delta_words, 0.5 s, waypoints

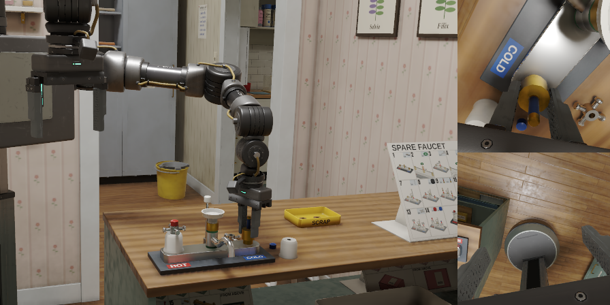R -264 153 969, 0 100 0, -65 0 -76, 110. L 70 481 1435, 0 100 0, -69 1 72, 32. Base. Camera 550, 1 19 98, 100 -4 0

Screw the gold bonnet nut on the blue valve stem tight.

R left 1 L left 1 tipaway 1 cw 58 close 9 B500500500
